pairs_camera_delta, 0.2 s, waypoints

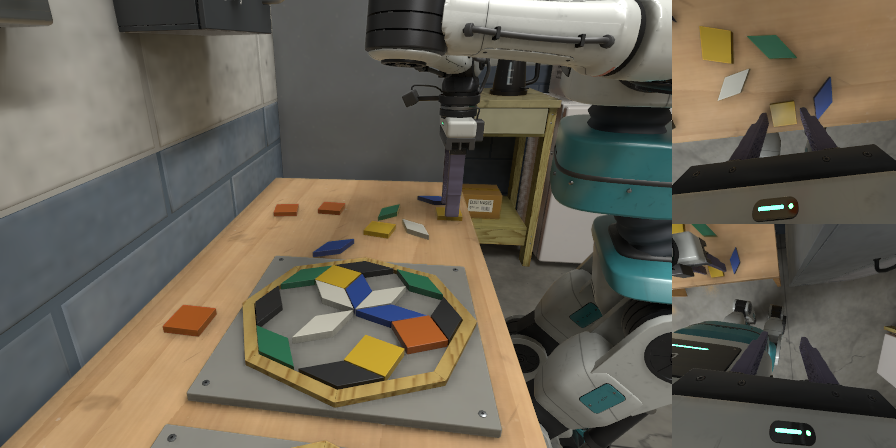R 436 -353 882, 2 92 39, 40 -37 84, 60. L 219 -39 807, 2 92 39, 14 -39 91, 60. Base. Camera 310, -2 -92 -39

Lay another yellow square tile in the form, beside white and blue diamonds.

R: position x=+0 y=+0 z=+0 rotation rx=+0.0 ry=+0.1 rz=+0.0 | L: position x=-1 y=+1 z=+0 rotation rx=+0.1 ry=+0.0 rz=+0.0 | base forward=+0 left=+0 turn_left=+0.0
